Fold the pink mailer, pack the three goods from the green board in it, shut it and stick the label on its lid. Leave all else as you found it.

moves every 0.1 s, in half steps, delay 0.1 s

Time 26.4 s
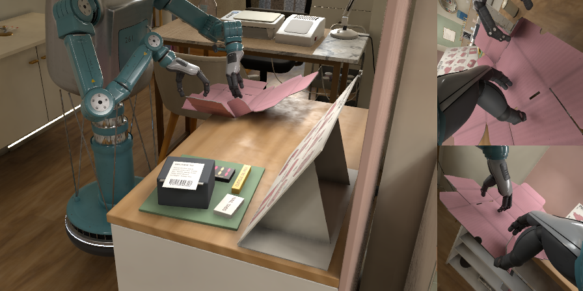C528 R480654645523597499595478479071t515504624i521589625m504589625e409646597 L521659663534594500522492597070t515496624i521411625m504410625e496626753

R504504507478504489500
hold
R502502499499500498500
hold
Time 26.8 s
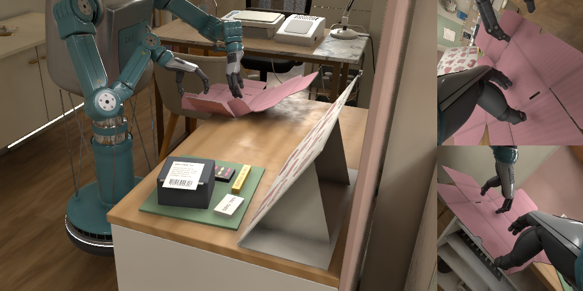C528 R481654646527596489594471480071t515504624i521589625m504589625e411647599 L521659663534594500522492597070t515496624i521411626m504410625e496626753

Li503491500
R504502499
hold
R502510499500496490500 Li503491499
R497524500498488473500
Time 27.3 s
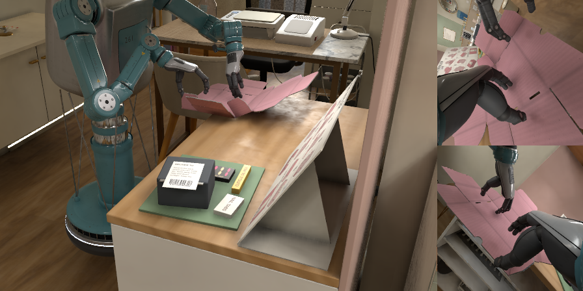C528 R481654646528595489593470480071t515504624i521589625m504589625e410647599 L521659663534594500522492597070t515496624i521411626m504410625e496626753

R494536499498480463500
R493540501502476462500e422482442
R503530497503482469500e448480455 Li503491499
R520514489502490480500e481486477
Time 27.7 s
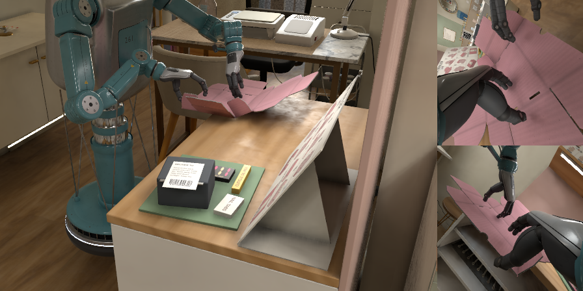C528 R480660646553585494584447493071t515504624i521589625m504589625e394645588 L521659663534594500522493597070t515496624i521411626m504410625e496626753

R527486489501496494500e508490488
R521462491502500506500e531492493 Li503491499
R525450490503502516500
R538450487502500524500t500503500
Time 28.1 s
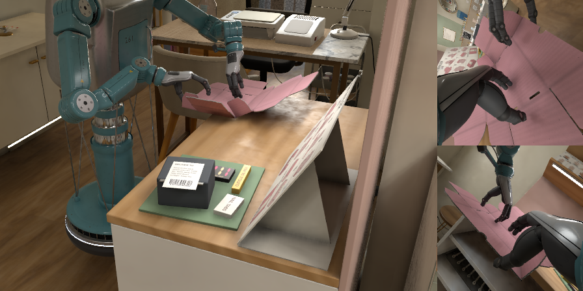C528 R484656645555583496583445494074t515501624i521589625m504589625e400643586 L521659663534594500522492597071t515496624i521410625m504410625e496626753

R550456482501500530500 Li503492499
R557466482502500537500t501507501
R564482477503504542500t501508501
R564494474504512540500t500509501e586466517 Li504494500
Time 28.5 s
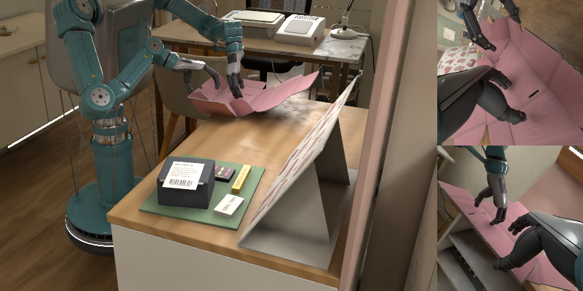C528 R493649641534594497594466493075t515499624i521589625m504589625e417637587 L521659663534594500521492597072t515496624i520409625m504410625e496626753

R549510484501516533500t500510501
R526524500496514521500 Li505495500
R510532510496512514500t500510500 Li505496500
R506536513496510511500t500510500
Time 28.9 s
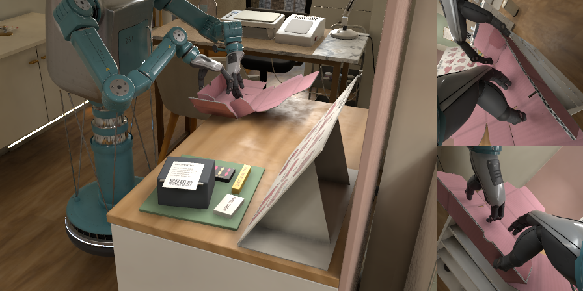C528 R500651639514599495598486483072t515503624i521589625m504589625e427635593 L521659663534594500521492597072t515496624i520409625m504410625e496626753

R504542512496508511500
R502546506500504513500 Li505497500
R501546502502500512500 Li505497501
R500546500t500502501
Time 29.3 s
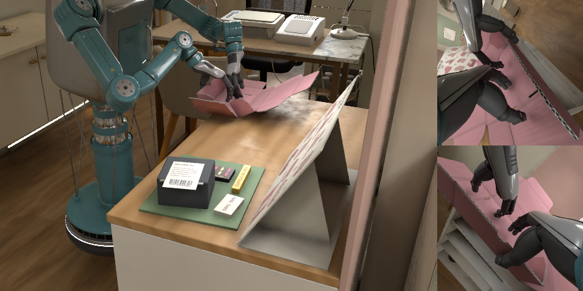C528 R500658641507600494598492479066t515509624i521589625m504589625e428636596 L521659663534594500521492597072t515496624i520409625m504410625e496626753

R502538499500500503500t500500501 Li506498501
Rt500499500
Rt500498500 Li506499500
Rt500498500
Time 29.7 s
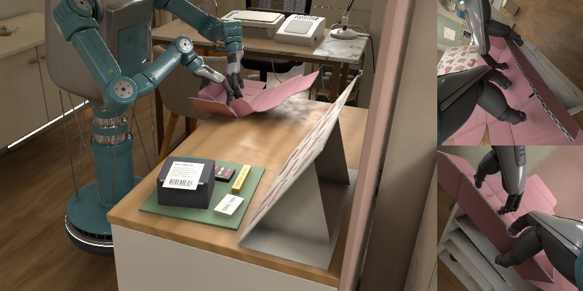C528 R500661642508600494597491480066t515508625i520589625m504589625e427638596 L521659663535594500521492598071t515496624i520409625m504410625e496626753

Rt500498500
Ri501501501m501501501 L504504502511496501500
Rt500499500 L508464501511492504500i506500501
L518438506507480515500
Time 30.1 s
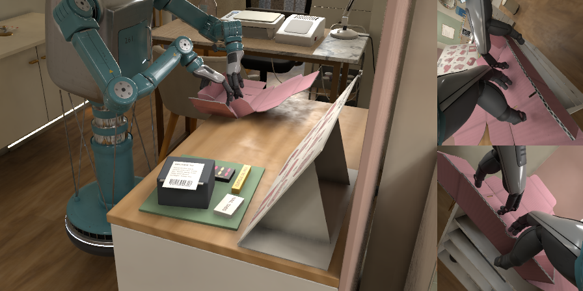C528 R500661642508599494597491479069t515505624i520588625m504589625e427638596 L522656664533594504518490598072t515496624i525408626m504410625e497625752

Ri502502500 L529436520503466529500i498502500
L537452532502456540500i495502499
Ri502503500 L540462537500450547500
L543466540498448548500
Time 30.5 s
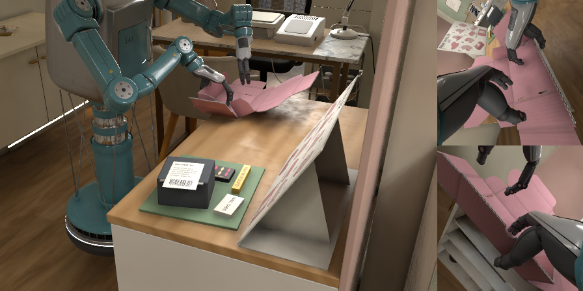C528 R500661642508599494597491479070t515504624i521588625m504589625e427638596 L527645670505599511490490599070t515496624i522411625m504410625e501619751

Rt501501500m500502501 L544468541498448548500i499500500
L544478539495448548500
Ri502504500 L541494534490448544500
L538508528483448540500
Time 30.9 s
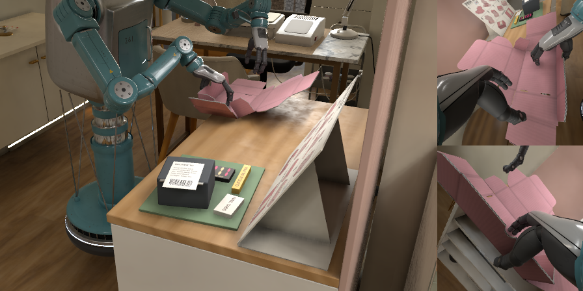C528 R500661642508599494597491479070t516504624i521588625m505589625e427638596 L533639677471596503461485591070t515496624i521411625m504410625e502616752

L537520524478446536500
Rt499501500 L539526522475444536500
L538528521475444536500
Rm500502501 L536528522477446535500
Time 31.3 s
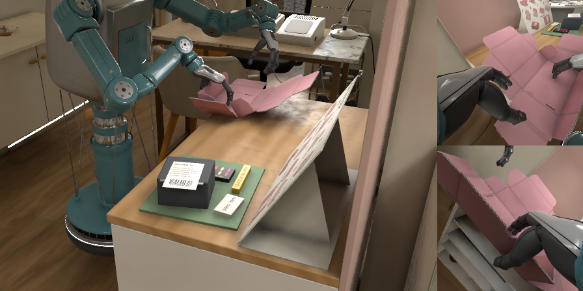C528 R500661642508599494597491479071t515504624i522590625m504589625e427638596 L540642681451582472432483572070t515496624i521411625m504410625e498621757

L533530522477446535500
Rt500501501 L533530512482452535500
L532530495489464537500
Ri500501501m500503502 L532530482496474539500
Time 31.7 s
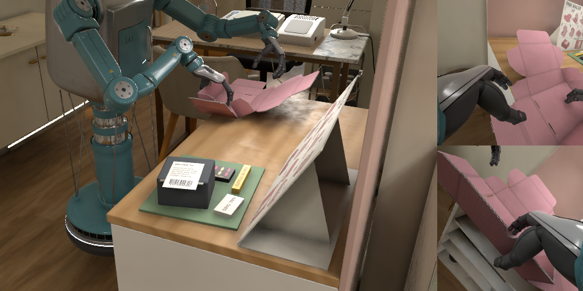C528 R500661642508599494597491479072t515503625i522590625m504589625e427638596 L547648683446560440416469544070t515496624i521411625m504410625e493628760

Rt500502500 L532530479497478541500
Rt500503500i499498500m500499500 L527528476498480535500
Rt500506500i499495500m500498500 L518524468500484528500
L500516459501490520500
